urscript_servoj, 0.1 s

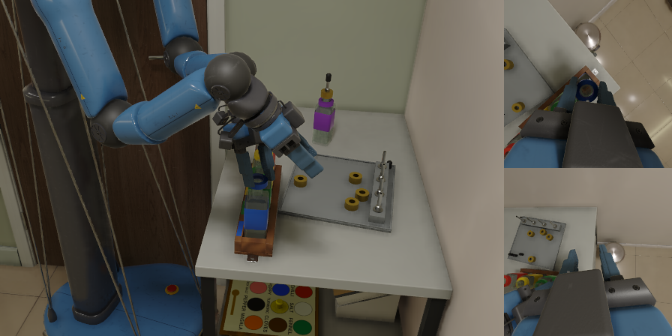R joints 14 16 113 25 -93 -30, 609 -247 291, 60 29 -74, 44 -90 0, 42. L joints -44 21 91 -2 -86 6, 490 -174 181, 33 -26 -91, -62 -78 0, 40. Torso joints 825. Base. Camera 771 -1067 807, -26 80 -54, 94 33 2
servoj([0.2397, 0.2741, 1.9639, 0.4424, -1.6284, -0.5265]) # right
rq_move(141) # right
servoj([-0.7765, 0.3609, 1.5815, -0.0420, -1.5086, 0.0979]) # left
rq_move(147) # left
set_torso([0.825])
set_base([0.000, 0.000, 0.0000])

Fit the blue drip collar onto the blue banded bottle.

servoj([-0.7765, 0.3510, 1.5443, -0.0422, -1.4623, 0.0999]) # left
rq_move(172) # left
